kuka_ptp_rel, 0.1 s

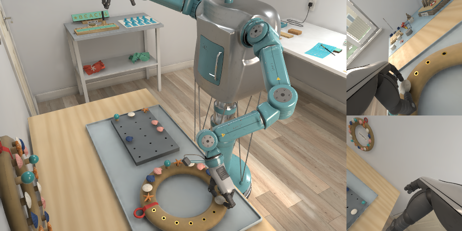R joints 114 33 -59 95 75 -111 55, 490 -170 535, 0 0 -100, 100 0 0, 96, tips 15 -12 123, 21 106 124, 4 106 125. L joints 42 61 -56 80 35 -90 120, 423 560 38, 0 1 -100, 17 -99 -1, 20, tips 18 -22 105, 17 -71 107, 7 -44 65. Torso joints 353. Base. Camera 838 1033 820, -37 -73 -57, -89 45 0

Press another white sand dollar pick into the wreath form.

R: PTP_REL {A1 -0.09, A2 0.04, A3 -0.01, A4 0.11, A5 -0.01, A6 0.03, A7 0.06}
L: PTP_REL {A1 0.81, A2 0.50, A3 -1.16, A4 0.40, A5 0.67, A6 0.03, A7 0.38}
L: GRIP(23.0)
L: SET_middle({middle_x 0.0, middle_y 0.0, middle_z 1.2})
